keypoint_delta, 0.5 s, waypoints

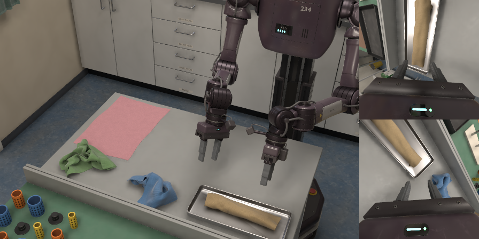R 83 1083 1165, -18 91 -38, -82 -35 -46, 46. L 268 1096 1070, -20 88 -43, 37 47 80, 60. Base. Camera 2069, -1 62 78, 100 1 0

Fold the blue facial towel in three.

R453500517507495487498512525 L500500500 B500500500
